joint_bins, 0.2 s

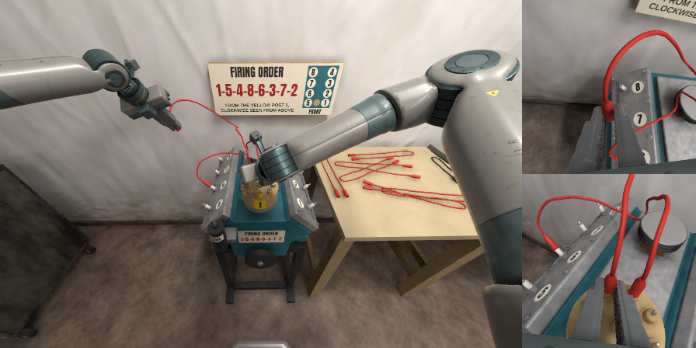R joints 110 18 -116 123 45 -62 100, 621 35 162, 66 28 -70, 40 -92 0, 14. L joints 118 51 -112 95 89 -57 60, 761 321 285, 58 -15 -80, 15 -95 29, 14. Torso joints 661. Base. Head 0 40. Camera 137 1 576, 76 0 -65, 0 -100 0

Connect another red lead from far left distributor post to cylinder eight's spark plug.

129 129 130 130 126 126 129 0 129 129 128 129 128 128 129 0 128 128 128 128 128 128
